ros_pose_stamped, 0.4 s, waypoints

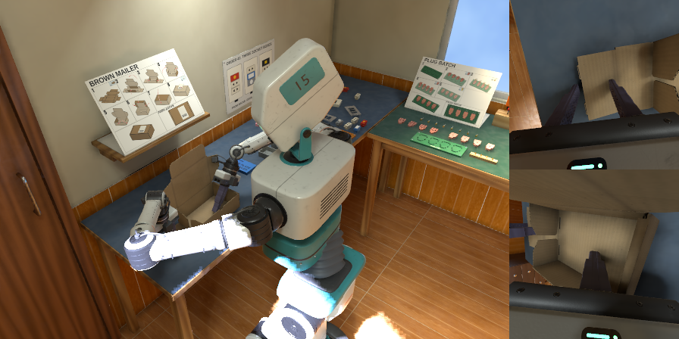R 484 -40 16, 0 61 -79, 1 -79 -61, 0. L 492 229 18, 9 -7 -99, 1 -100 7, 62. Base. Camera -482 881 1167, 51 -63 -58, -79 -61 -4
right_pose: {position: {x: 0.4838, y: -0.0399, z: 0.0157}, orientation: {x: -0.946, y: -0.005, z: -0.002, w: 0.324}}
right_gripper: {position: 0.0000}
left_pose: {position: {x: 0.4917, y: 0.2290, z: 0.0180}, orientation: {x: 0.998, y: 0.007, z: 0.046, w: 0.037}}
left_gripper: {position: 0.0622}
base: {forward: 0.0000, left: 0.0000, turn_left: 0.000}

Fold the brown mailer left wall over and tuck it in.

right_pose: {position: {x: 0.4803, y: -0.0439, z: -0.0076}, orientation: {x: -0.952, y: -0.004, z: 0.005, w: 0.306}}
left_pose: {position: {x: 0.4935, y: 0.2130, z: 0.0344}, orientation: {x: 0.998, y: 0.007, z: 0.043, w: 0.043}}
base: {forward: 0.0002, left: 0.0000, turn_left: 0.000}
